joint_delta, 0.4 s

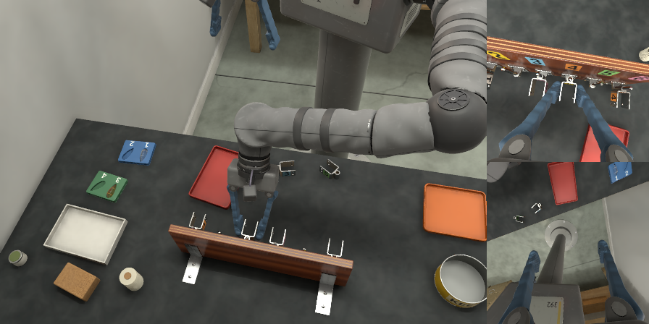R joints 112 34 -77 125 -103 123 -139, 327 -94 1162, 0 0 -100, 21 -98 0, 124. L joints 95 23 -109 99 -147 94 -103, 614 100 920, 46 18 -87, 37 -93 0, 29. Camera 857 361 1762, -38 -38 -85, -58 81 -10

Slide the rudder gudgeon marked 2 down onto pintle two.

L552522511528537524472471
